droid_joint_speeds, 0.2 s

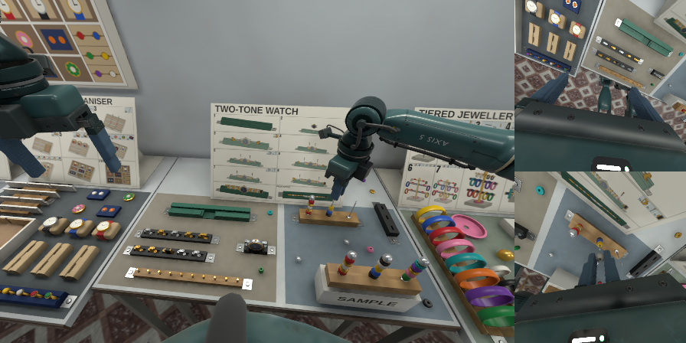R joints 85 56 -84 106 -92 93 13, 448 -257 121, 0 0 -100, 60 -80 0, 14. L joints 114 57 -88 108 -71 106 -126, 403 259 289, 1 0 -100, 0 -100 0, 110. Torso joints 315. Base. Camera 114 -9 493, 76 -9 -64, -11 -99 0

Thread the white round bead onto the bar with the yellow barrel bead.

[0.01, -0.07, 0.00, -0.07, 0.01, 0.02, 0.00, 0.90, 0.00, 0.00, 0.00, 0.00, 0.00, 0.00, 0.00, 0.00, 0.000, 0.000, 0.000, 0.00]
